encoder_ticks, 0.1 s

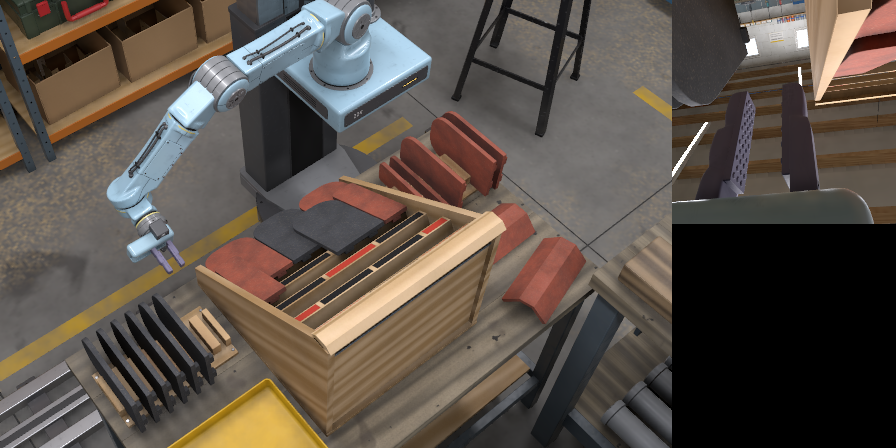R joints 81 76 -12 58 -57 -99 76, 292 -666 102, 97 -2 -26, 1 100 -4, 20. Torso joints 504. Base. Camera 1322 -1116 1723, -44 39 -81, 64 77 2
2966,2914,1909,2709,1404,919,2909,20,504,0,0,2048

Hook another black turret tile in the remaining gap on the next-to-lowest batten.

2972,2937,1915,2653,1391,923,2975,20,504,0,0,2048
